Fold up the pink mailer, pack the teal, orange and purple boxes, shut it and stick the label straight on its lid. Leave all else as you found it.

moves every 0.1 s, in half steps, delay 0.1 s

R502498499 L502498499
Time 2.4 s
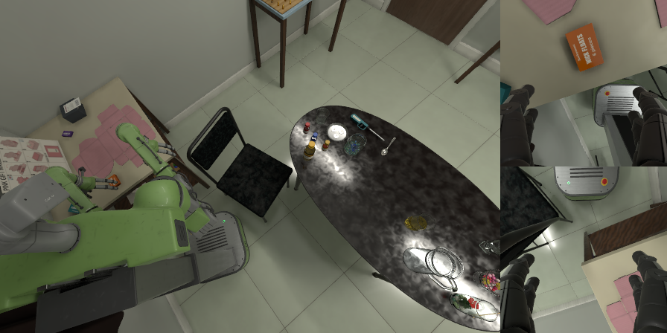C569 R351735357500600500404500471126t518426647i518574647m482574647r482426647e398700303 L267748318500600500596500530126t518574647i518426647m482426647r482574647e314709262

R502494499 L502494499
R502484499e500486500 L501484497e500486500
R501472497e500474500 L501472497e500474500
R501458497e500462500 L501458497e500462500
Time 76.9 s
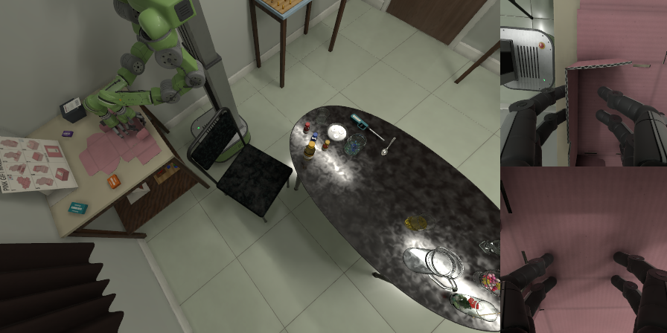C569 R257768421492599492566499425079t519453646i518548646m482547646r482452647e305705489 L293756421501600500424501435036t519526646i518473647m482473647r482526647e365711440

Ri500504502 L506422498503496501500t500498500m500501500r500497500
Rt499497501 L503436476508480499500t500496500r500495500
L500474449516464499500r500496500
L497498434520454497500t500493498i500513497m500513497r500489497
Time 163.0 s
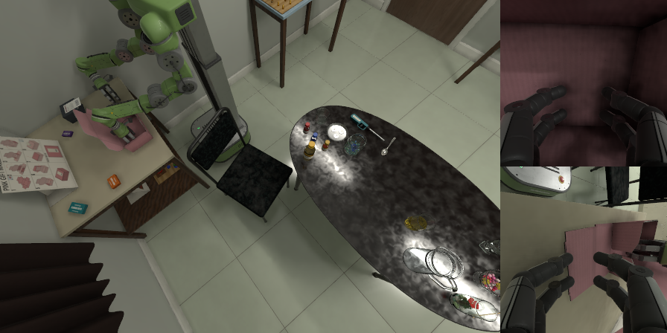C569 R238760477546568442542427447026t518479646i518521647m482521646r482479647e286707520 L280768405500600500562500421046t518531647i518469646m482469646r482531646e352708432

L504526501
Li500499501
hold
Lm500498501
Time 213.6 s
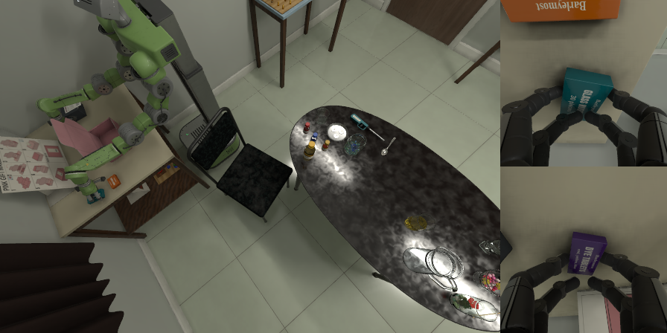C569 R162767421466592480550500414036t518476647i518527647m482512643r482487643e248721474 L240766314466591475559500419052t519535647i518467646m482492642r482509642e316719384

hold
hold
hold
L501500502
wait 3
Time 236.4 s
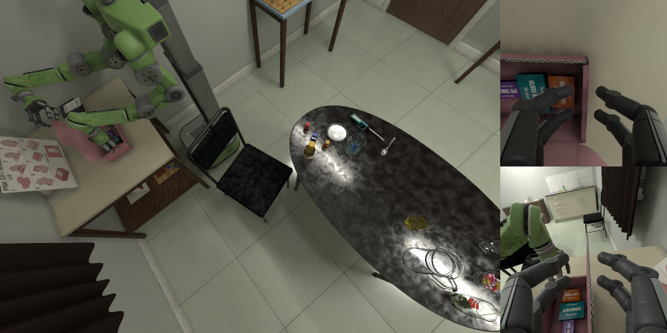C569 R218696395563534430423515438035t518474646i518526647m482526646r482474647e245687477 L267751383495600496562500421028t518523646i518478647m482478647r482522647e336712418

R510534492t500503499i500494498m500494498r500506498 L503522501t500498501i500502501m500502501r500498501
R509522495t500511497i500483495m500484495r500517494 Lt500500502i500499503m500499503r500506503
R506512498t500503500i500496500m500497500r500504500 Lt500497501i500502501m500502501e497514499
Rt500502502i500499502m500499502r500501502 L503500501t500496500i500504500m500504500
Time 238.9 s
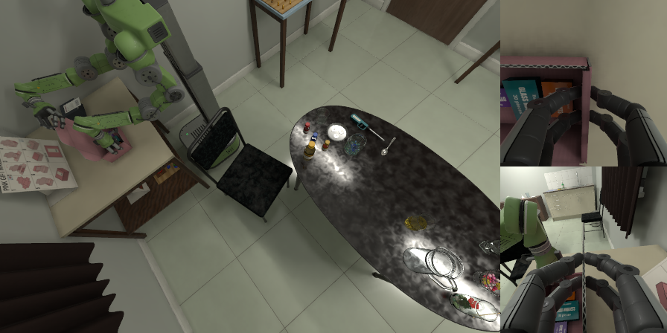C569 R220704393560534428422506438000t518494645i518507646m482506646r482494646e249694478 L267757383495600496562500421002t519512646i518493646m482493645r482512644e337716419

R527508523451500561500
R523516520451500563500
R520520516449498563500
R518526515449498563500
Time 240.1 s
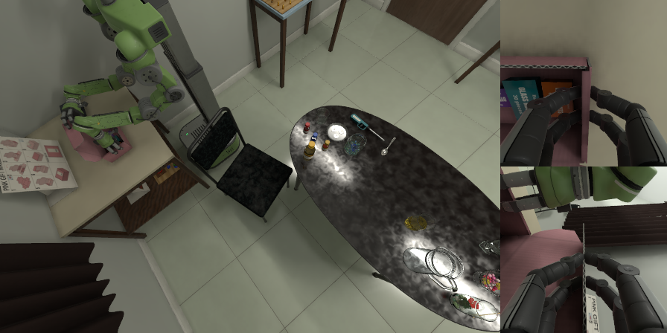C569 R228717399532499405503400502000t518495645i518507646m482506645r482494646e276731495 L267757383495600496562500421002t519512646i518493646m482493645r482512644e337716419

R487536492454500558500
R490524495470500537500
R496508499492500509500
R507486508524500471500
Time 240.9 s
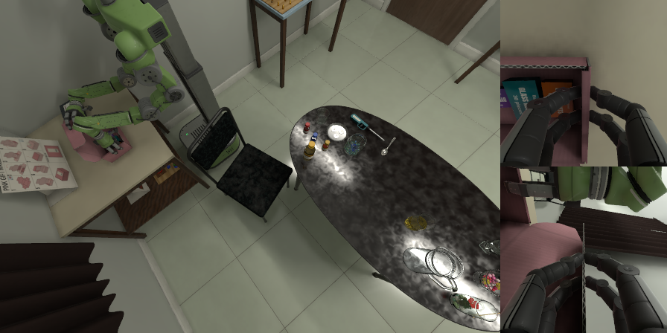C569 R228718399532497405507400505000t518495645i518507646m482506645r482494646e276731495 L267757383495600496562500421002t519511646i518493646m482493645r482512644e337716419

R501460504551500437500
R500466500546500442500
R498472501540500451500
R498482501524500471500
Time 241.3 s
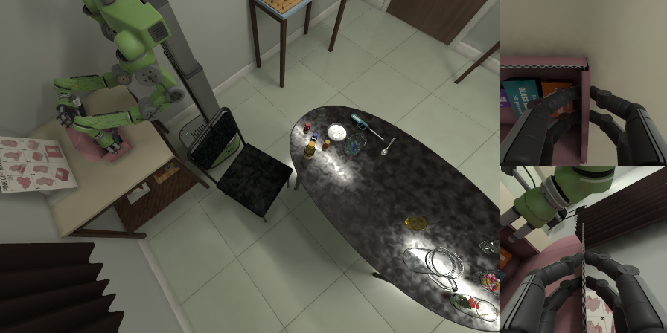C569 R229711400535517408462413470000t518495645i518507646m482506645r482494646e272724493 L267757383495600496562500421002t519511646i518493646m482493645r482512644e337716419

R501492502509500489500
hold
hold
Rt500520488i500467479m500468479r500533478 Lt500476487i500531480m500530481r500473486
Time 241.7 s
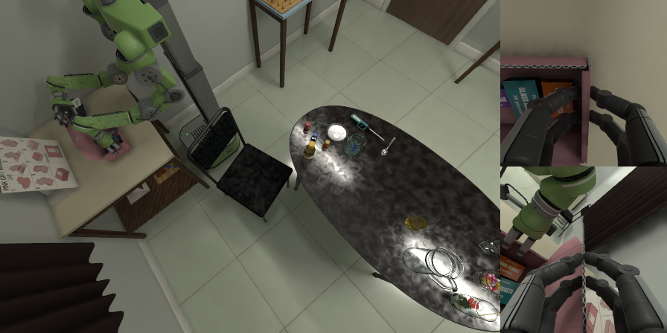C569 R229709400538521410451422461000t518495645i518507646m482506646r482494646e269721491 L267757383495600496562500421002t519511646i518493646m482493645r482512644e337716419

Rt500507497i500488495m500488495r500512495 Lt500491497i500512495m500511495r500490497
Rt500499500i500500501m500501500r500500501 Lt500501500i500500501m500499500r500500501
Rt500499500i500501500r500499500 Lt500501500i500499500r500501500
Rt500499499i500501499m500501499r500499499 Lt500502499i500499499m500499499r500501499
Rt500499499i500502499m500501499r500499499 Lt500502499i500499499m500499499r500502499
Rt500495500i500506499m500505500r500493499 Lt500505500i500494500m500493500r500506500
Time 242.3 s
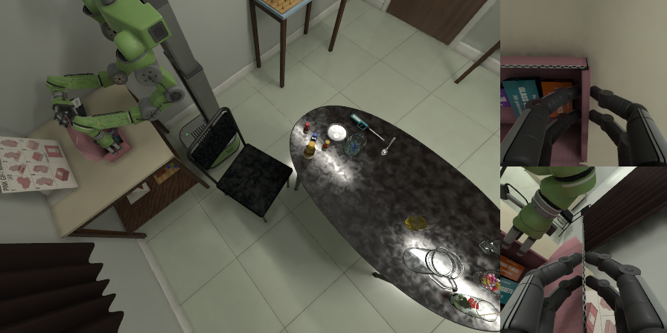C569 R229709400538521410451422461001t518492646i518509647m482509646r482492647e269721491 L267757383495600495562500421007t519514646i518490647m482490646r482514646e337716419

Rt500488501i500510500m500510501r500488500 Lt500508501i500486500m500486501r500511501
Rt500491501r500490500 Lt500506501i500488500m500488501r500509501
Li500492500m500493500r500504501
Rr500498500 Li500498500m500498500r500500501
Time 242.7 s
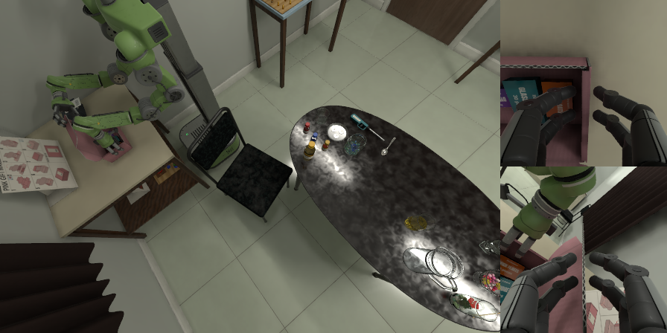C569 R229709400538521410451422461019t518482646i518517646m482517647r482482646e269721491 L267757383495600495562500421025t519521647i518480646m482480647r482523646e337716419

Lt500501500
hold
Lr500499500
R498496507
R484488541
R468480580t500496500i500503500m500503499r500497500 L503490501
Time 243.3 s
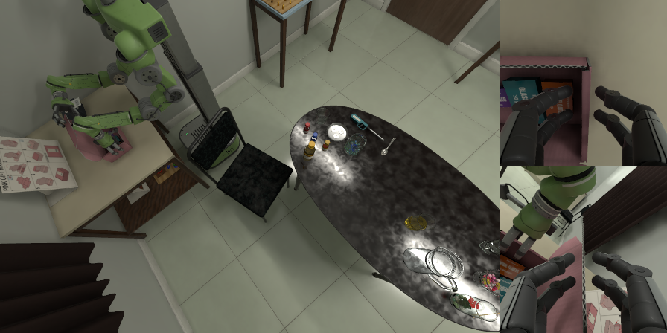C569 R229709401538521410451422461022t518481646i518519646m482519647r482481646e269721491 L267757383495600495562500421029t519522647i518477646m482478646r482523647e337716419

R455480599499498504500t500494500i500505500m500505499r500495500 L503450501
R449484595497496509500m500505500 L502412499501502502500t500502500i500498500m500498500r500502500
R451490573495488523500 L510414486505516509500
R456498551491482537500 L521440470508532516500
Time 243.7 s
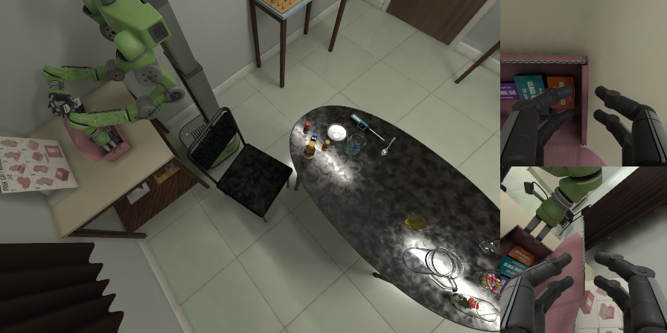C569 R220705418538522410453420461031t518476646i518523646m482523646r482477646e265719497 L267748383494600496561500421029t519523647i518477646m482477647r482523647e336711418

R462502532490480546500 L526458458511540521500
R469504521490480546500 L525460456512540523500
R473504515490480546500e476484497 L524460458510540522500e508494468
R473504513488482546500 L520460460510540522500
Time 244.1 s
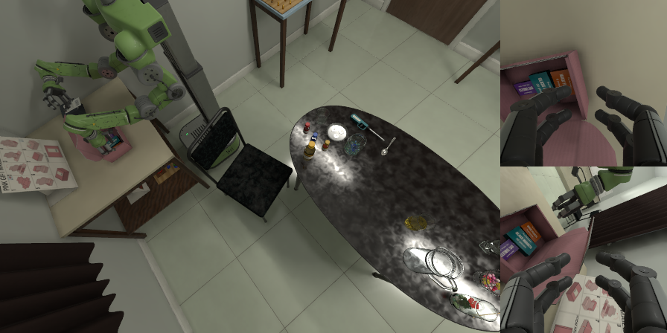C569 R211706426542527414484409463032t518475646i518524646m482524647r482476646e256714498 L271737376480598506539513409032t519524647i518476646m482476647r482524647e340708414

R473504513489482544500 L511460458510540524500
R473504513489480544500 L504460456509540527500
R475506513490480546500 L496462455509538527500
R475506513490480546500 L489462455507538527500
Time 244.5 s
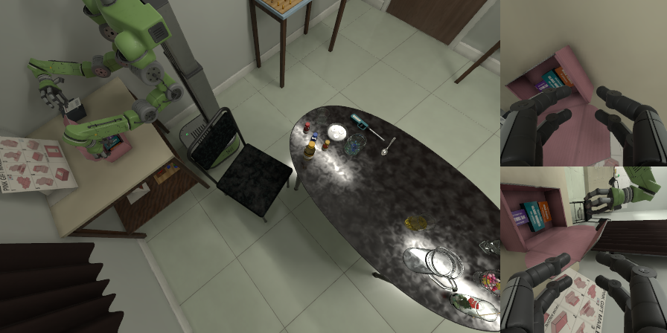C569 R205707429545534417518406471033t518475646i518524646m482524647r482476646e249710497 L273728368467592521507524403032t519524647i518476646m482476647r482525647e340704406

R476506510489478544500 L485462454507538527500
R480506509489478542500 L485464454508536529500e484460438
R483506506489476542500e489490497 L483464455510536528500e484448440
R488508502491474541500e477482489 L484466457508536529500
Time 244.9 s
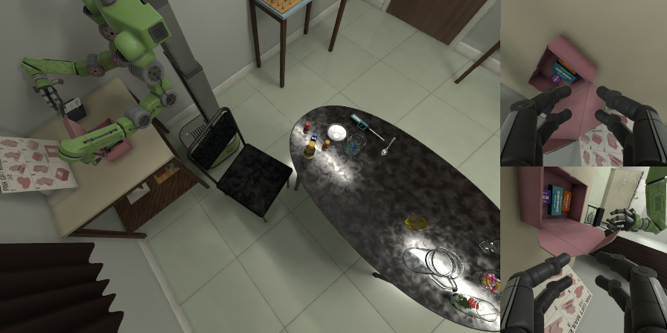C569 R200709431545542421551415484033t518475646i518524646m482524647r482476646e244706497 L269721358458583537475528407032t519524647i518476646m482476647r482525647e337697394

R491510497492470539500e486490490 L478472461504538526500e475450437
R494510494492468539500 L473480469501540523500
R495510491491466537500 L465496484497542518500
R497510491493466536500 L459512497492542515500
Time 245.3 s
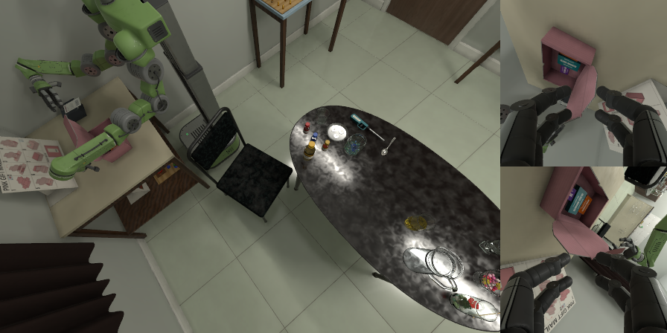C569 R198711431547548426572430500033t518475646i518524646m482524647r482476646e239703494 L265715351456574551449526418032t519524647i518476646m482476647r482525647e332686381

R503510489495464535500 L460520507489536510500
R504510488495464535500 L468518511489528506500
R506510487494464534500 L484510509492514503500
R506512485494464534500 L497504505496504501500
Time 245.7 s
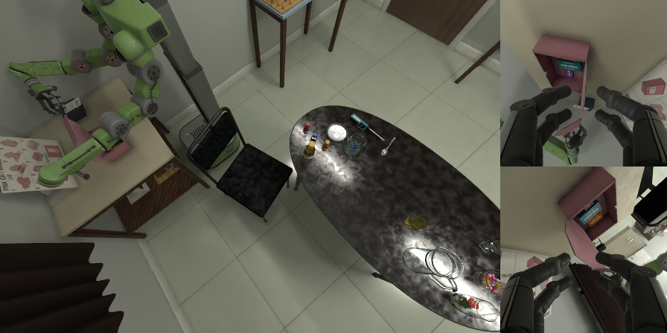C569 R197715428552559438585454527033t518475646i518524646m482524647r482476646e238691490 L256718351466573560425517437032t519524647i518476646m482476647r482525647e323683375

R506510485494464534500 L503500501
R508510485496464533500
R506510487497468528500
R505506490497476522500
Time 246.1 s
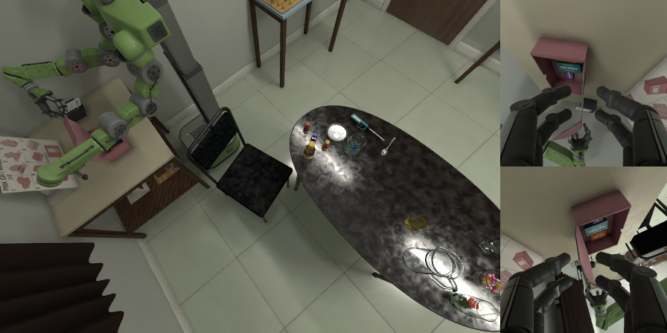C569 R198718425552569449583475551033t518475646i518524646m482524647r482476646e237686485 L255719351467574559423515438032t519524647i518476646m482476647r482525647e322683375

R505504496498486513500
hold
hold
hold
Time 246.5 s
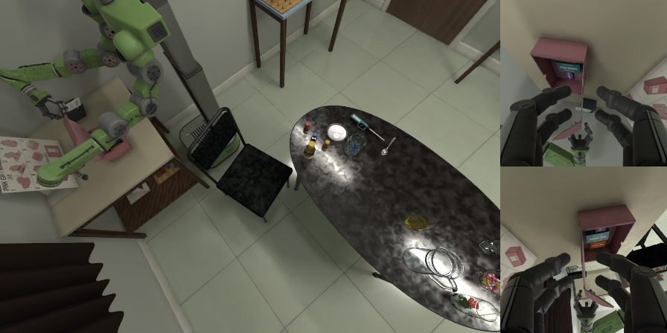C569 R198719424550574455578485561033t518475646i518524646m482524647r482476646e238685482 L255719351467574559423516438032t519524647i518476646m482476647r482525647e322683375

L503498503
hold
R503498503
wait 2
R516512491497500503500t500504500i500495500m500495500r500505500e512516498 L499516517497498503500t500495500i500505500m500505500r500495500
R527528478494500506500e523532494 L497532528496498506500e510546528
R530534475t500504500e516524499 L494536534496498506500e507544527
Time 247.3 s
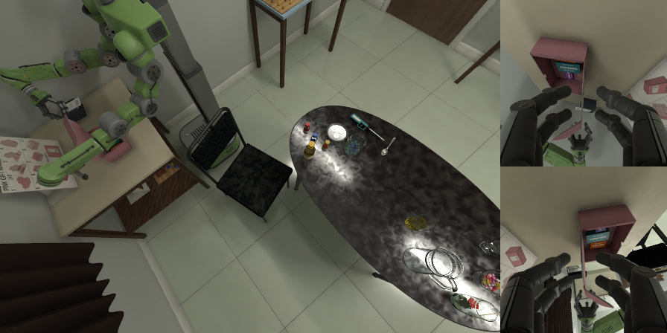C569 R199720423549574454578486560031t518476646i518523646m482523647r482476646e239686482 L255720352466574558424514437031t519523647i518476646m482476647r482524647e323685377

R525526479497498503500i500497499m500496499r500503499e516520491 L492524526t500495498i500506498m500507498r500493498e502524518
R518522485t500507498i500489496m500488496r500511496 L494522519t500499500i500501500m500501500r500499500e497516509
R513518489t500504500i500497500m500497500r500503500e503512495 L494516513t500498500i500502500m500502500r500498500e497508503
Rt500503501i500498501m500497501r500502501e503502497 L496506508t500497501i500502501m500503501r500497501
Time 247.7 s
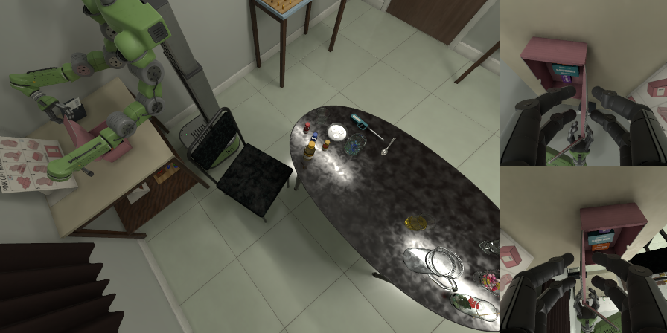C569 R204727419548574453578489561020t518481646i518517645m482516646r482483645e243691481 L253727357464574556424511436019t519517646i518482645m482483646r482517646e324692381

Rt500502501i500500502m500499502r500500502 Lt500496500i500503500
Rt500503501i500497501m500497501r500503501 Lt500496500i500504500m500504500r500495500
R503498503t500505500i500496500m500495500r500504500 Lt500495500i500504500m500505500r500495500
Rt500505500i500496500m500495500r500504500 Li500504500m500505500r500495500
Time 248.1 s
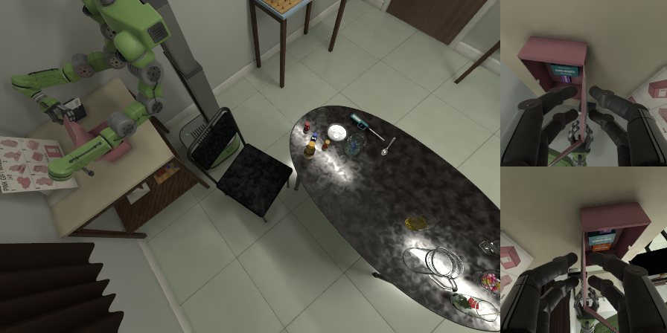C569 R204727418548574452578489561013t518486646i518514646m482513647r482486646e244691481 L253727358464574557424511436013t519514646i518484646m482485647r482515647e324693382

Rt500505500i500495500m500495500r500505500 Lt500496500i500504500m500505500r500495500
Rt500505500m500495500 Lt500495500i500504500m500505500r500495500
Rt500505500i500495500m500495500r500505500 Lt500495500i500504500m500505500r500495500
Rt500499500i500495500m500499500r500505500 Lt500495500i500504500m500505500r500495500
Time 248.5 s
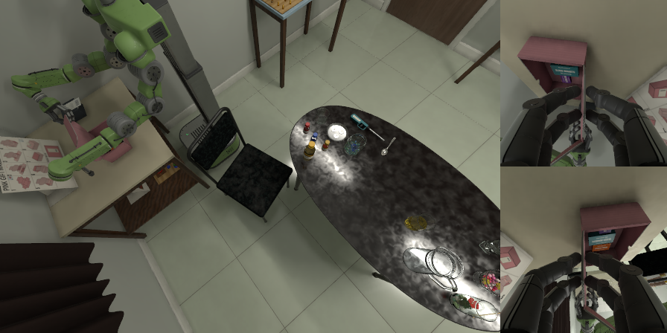C569 R204728418548574452578489561002t518491647i518509646m482508647r482490647e244691481 L253728358464574557424511436004t519509647i518489646m482491647r482509647e324693382

Rt500503498i500496498m500494497r500504498 Lt500501500i500504501m500500499r500499500
Rt500510495i500487493m500485492r500513493 Lt500496498i500505498m500507497r500493497
Rt500517492i500480489m500477488r500521488 Lt500490495i500514493m500516492r500484492
Rt500518491i500478488m500475486r500524487 Lt500483491i500521487m500524487r500476486
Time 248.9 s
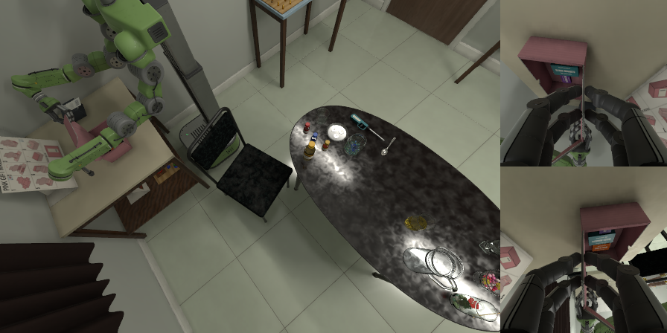C569 R204728418548574452578489561000t518492646i518507646m482507647r482492647e244691481 L253727358464574557424511436000t519508647i518491647m482492647r482508648e324693382

Ri500478488r500523487 Lt500483490i500522487m500525486r500475485
Lt500483491
Lr500476486
Lt500484492
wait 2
R503498503500504500500 L505498503500496500500
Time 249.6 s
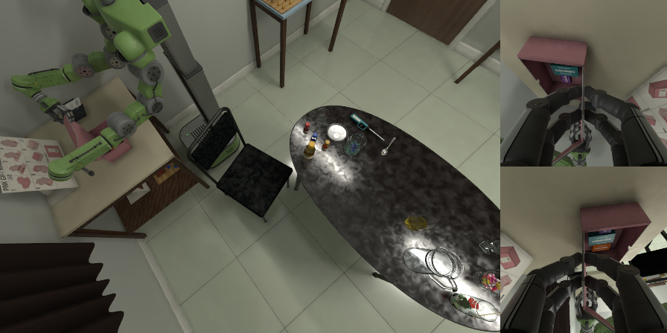C569 R204728418548574453578489561000t518493646i518507646m482506646r482493646e244691481 L253728358464574557424511436000t519506646i518492646m482493646r482506646e324693382

R511498507503522501500 L509498508497480499500
R519496513503540503500 L516496516497462497500
R524494515504548505500 L520494521497450497500
R525496513505550503500 L518496523497448497500
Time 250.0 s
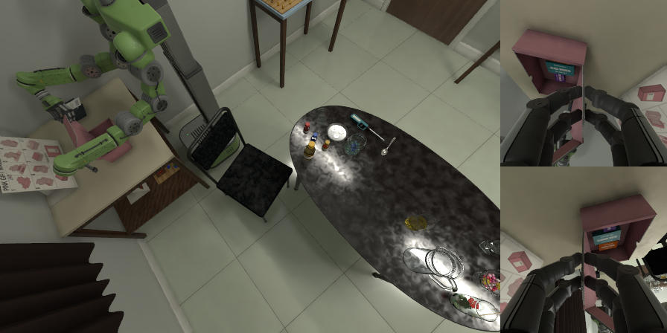C569 R206728419537576446588490545000t518493646i518506646m482506646r482493646e249697484 L254727359455575548437511423000t519506646i518493646m482493646r482506646e328697387

R524496509505550503500 L514496523495450497500
R525496504503550503500 L510496522497450497500
R524496503503550503500 L508496523497450497500
R526496502503550503500 L506496525497448497500
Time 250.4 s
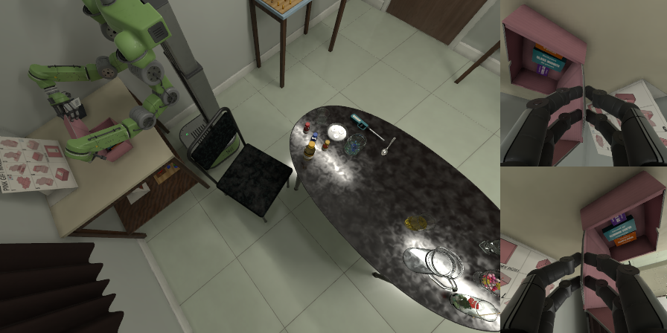C569 R210727420513578439599491511000t518493646i518506646m482506646r482493646e263707490 L256727363443578526469509405000t519506646i518493645m482493646r482506646e337707399

R527496499503550503500 L504496526497448497500
R527498497503550503500 L503498527497448497500
R523498494503550503500 L500498525497450497500
R523498492501550504500 L498498526496450499500
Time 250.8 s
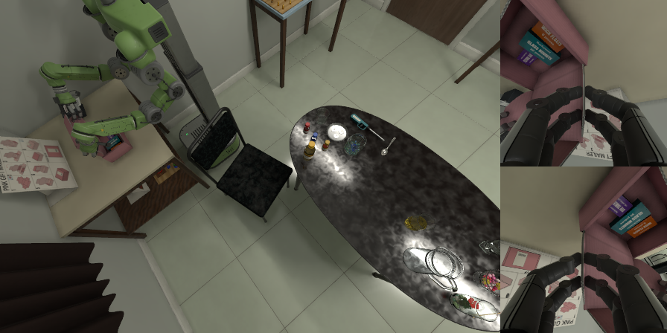C569 R214727420489580441597494475000t518493646i518506646m482506646r482493646e276713493 L257726367440580502506506400000t519506646i518493645m482493646r482506646e343713411

R527500493498552507500 L499500528494450502500
R532502496495552510500 L500502532491448505500
R535504497492550513500 L503504533489448510500
R533508497490550514500 L505506534487448513500
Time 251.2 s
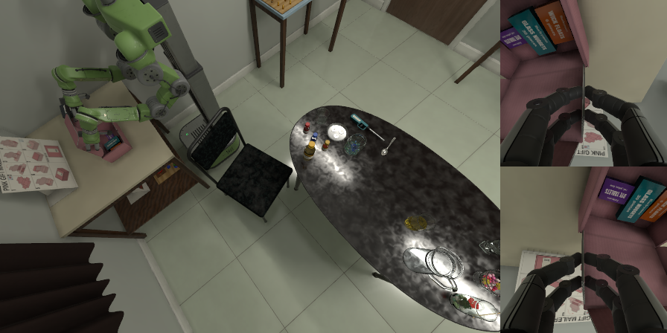C569 R219727419464578449581499442000t518493646i518506646m482506646r482493646e288718496 L257727372443579476541501409000t519506646i518493645m482493646r482506646e347717421

R532508496488550515500 L503508533488450515500
R530510496486548515500 L501510529489452516500
R527516506481530519500 L508516525485468524500
R527522516475512525500 L520522523479488530500
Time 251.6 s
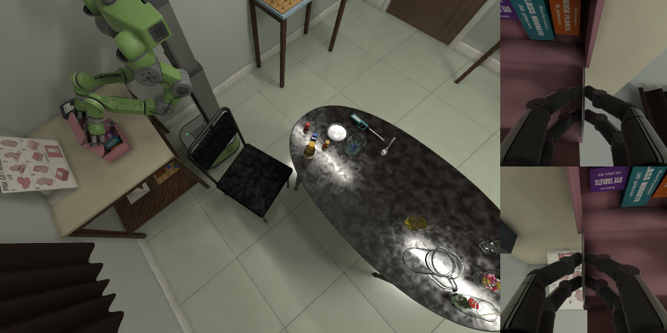C569 R224728418443570458559500420000t518493646i518506646m482506646r482493646e297723500 L257728378448571453567500426000t519506646i518493645m482493646r482506646e353722428

R530532526469502534500 L532530525472498535500
R531540530465500541500 L536538526467500541500
R528546528465500546500 L533544523464500544500
R523550526464502544500 L530548520464500544500
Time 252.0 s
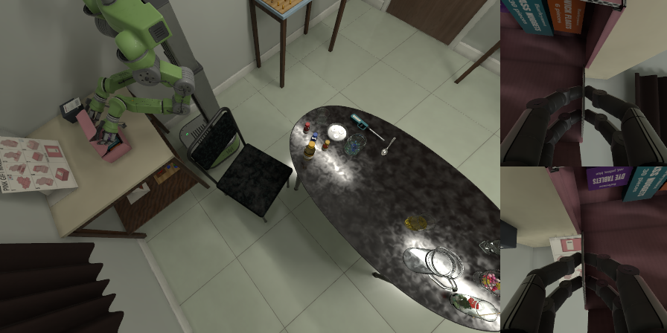C569 R231734423425541448556496417000t518493646i518506646m482507647r482494646e308731518 L263734383435542437571505430000t519506646i518493645m482493646r482506646e373730433

R519548519468500538500r500521488 L522546516467500539500
R515542512475498532500 L515540514473500532500t500483491i500520489r500478487
R508526506484498520500 L507524508484500520500
R503512503
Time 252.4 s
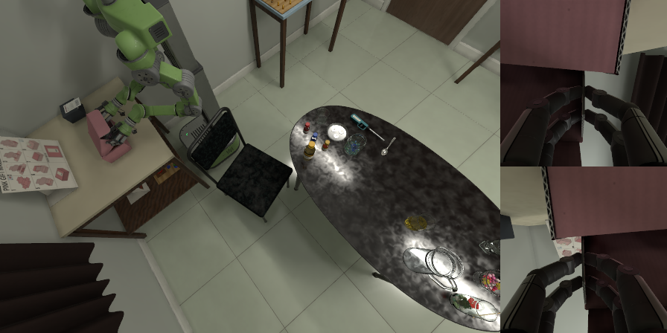C569 R234741426419511442558494419000t518493646i518506646m482507647r482494646e313736534 L267742386428511432569507428000t519506646i518493645m482493646r482506646e388736433

hold
L502498499500500500500
hold
hold
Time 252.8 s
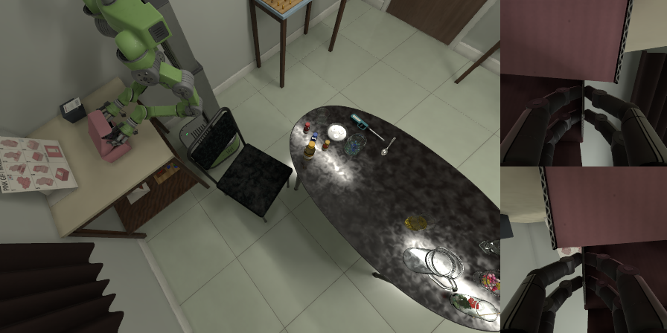C569 R235742426419508442558493419000t518493646i518506646m482507647r482494646e313737534 L267742386428509432569507428000t519506646i518493645m482493646r482506646e389736433

Rt500512494i500484492m500480490r500516492
Rt500504498i500494497m500493497r500506497
Rt500499500i500501500m500501500r500499500
Rt500499500m500501500r500499500
Rt500499500i500502500m500502500r500499500
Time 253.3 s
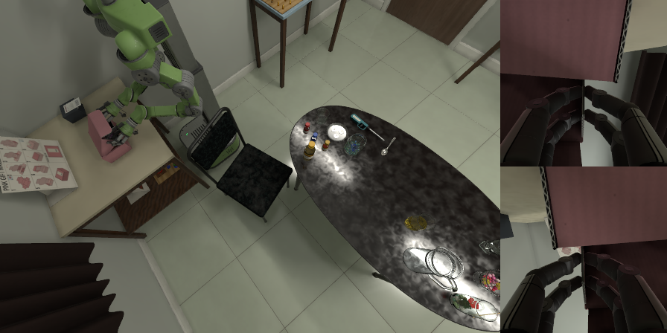C569 R235742426419508442558493419000t518491647i518507646m482508647r482492646e313737534 L267742386428509432569507428000t519506646i518493645m482493646r482506646e389736433

Rt500499500i500502500r500498500
Rt500495499i500506500m500507499r500494499
Rt500490499i500510500m500510499r500489500
Rt500489499r500491500
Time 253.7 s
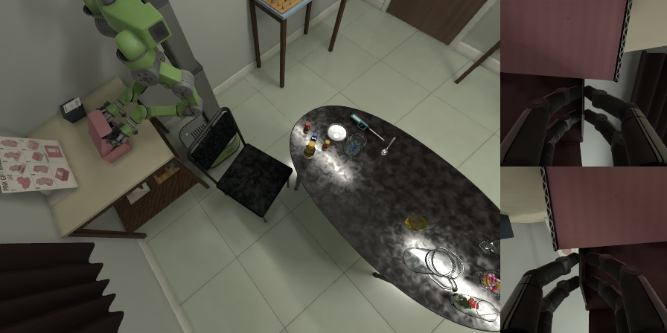C569 R234742426419508442558493419008t518487647i518511646m482512647r482488646e313737534 L267742386428509432569507428000t519506646i518493645m482493646r482506646e389736433

Ri500506501
Rt500499500
hold
Ri500501500
Rt500501501
R508498504
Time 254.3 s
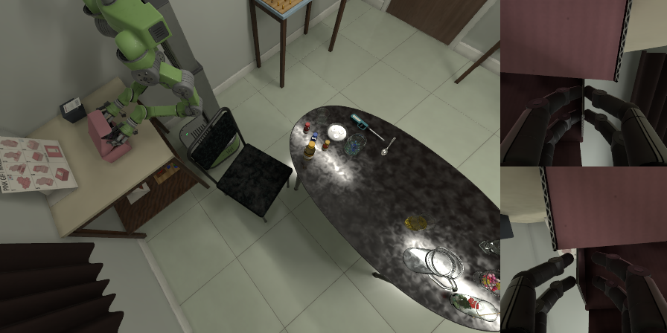C569 R234742426419508442558493419023t518480646i518519647m482519646r482481646e313737534 L267742386428509432569507428000t519506646i518493645m482493646r482506646e389736433

R540496525500502500500
R565494550500504500500
R534494564
R482494565498504501500t500498499i500503500m500503500r500497500
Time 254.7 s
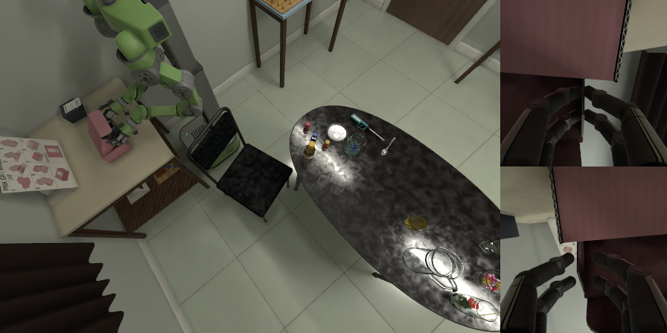C569 R242742431418509443557493418023t518480647i518519647m482519646r482481646e311735542 L267742386428509432569507428000t519506646i518493645m482493646r482506646e389736433

R461484559493520498500t500492499i500509500m500508500r500491500
R466472549487538494500t500487500i500514500m500514500r500486500
R471460539485544486500t500484500i500516500m500516500r500484500
R474456530482542479500i500512500
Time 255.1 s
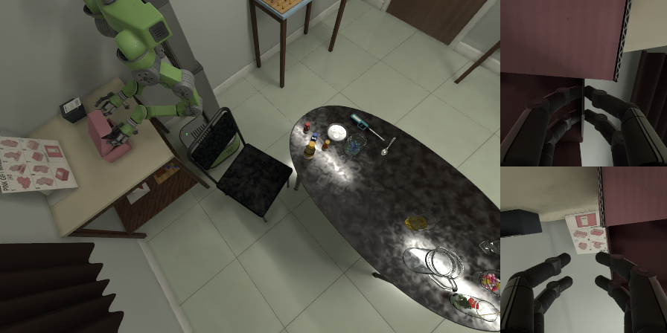C569 R237738444412508454545488412037t518473646i518526647m482526646r482474646e314733546 L267742386428509432569507428000t519506646i518493645m482493646r482506646e389736433

R482456516478534467500m500507500
R488456502478522459500
R492458490477512455500
R494460483476506453500
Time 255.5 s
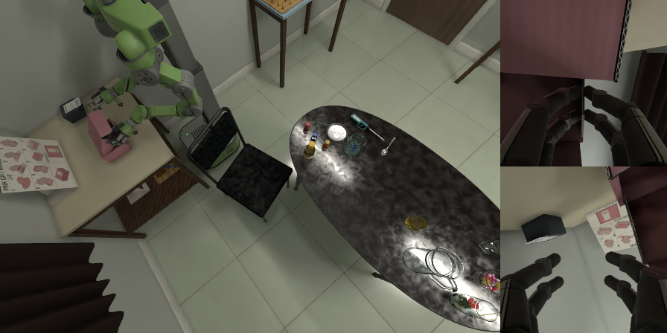C569 R232730448406523473519468407059t518462646i518538647m482537646r482463646e311735537 L267742386428509432569507428000t519506646i518493645m482493646r482506646e389736433

R496460480476502453500
R497460478476500453500
R499462477476500453500
R499462477476500453500
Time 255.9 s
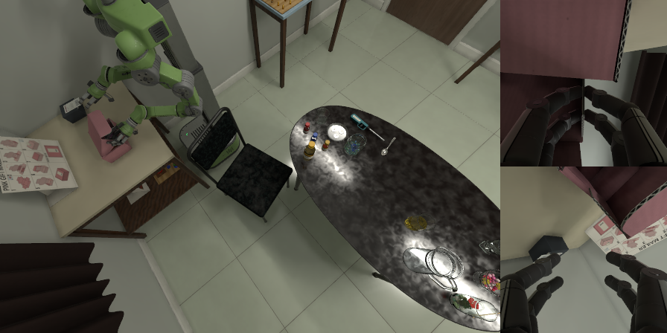C569 R231723444417548469502449414060t518462646i518538647m482538646r482462646e309734523 L267742386428509432569507428000t519506646i518493645m482493646r482506646e389736433

R497462478476498453500
R497464478476498453500
R497466480476498453500
R499466479478498453500
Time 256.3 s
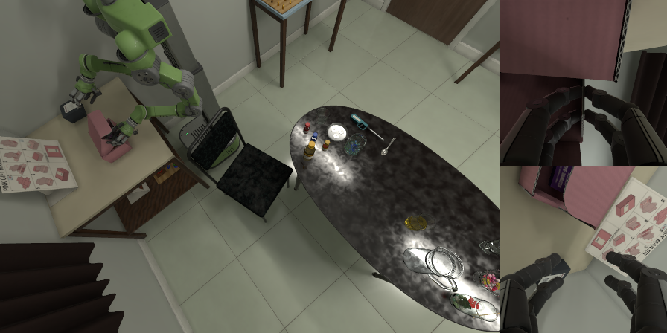C569 R231716440434564461486438423060t518462646i518538647m482538646r482462646e303728510 L267742386428509432569507428000t519506646i518493645m482493646r482506646e389736433

R501468478478498453500e461450465
R503472478480500452500e459454472 Le500496500
R507476477482500451500e458456474 Le500502500
R511484475485500450500e458460476 Le500508500
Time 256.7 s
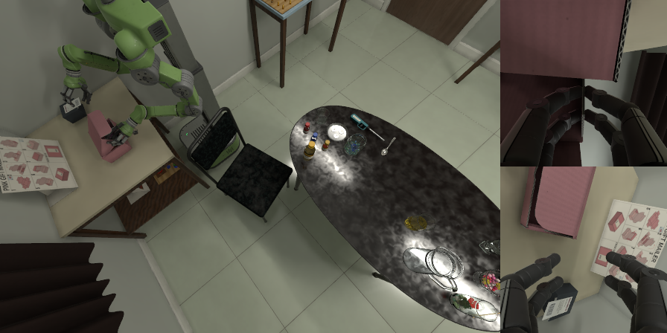C569 R231710435458575449464435433060t518462646i518538647m482538646r482462646e295717503 L267742386428509432569507428000t519506646i518493645m482493646r482506646e389736433

R515490476489500449500
R517494475493498448500e463464483 Le500504500
R523500475496498449500e460474480 Le500504500
R525506475497498448500e462482481 Le500504500
